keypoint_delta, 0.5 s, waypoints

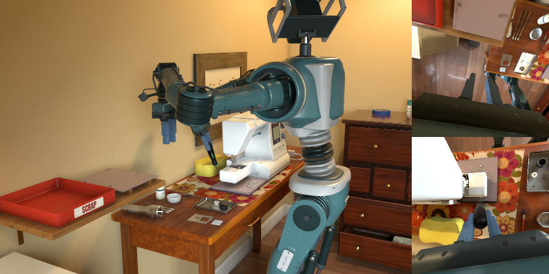R 8 435 1813, 32 95 2, -29 12 -95, 25. L -120 284 1293, 0 100 0, 51 0 86, 23. Base. Camera 1382, 0 21 98, 100 2 0

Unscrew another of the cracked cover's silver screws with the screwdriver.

R500501499505498459494500539 L500500500
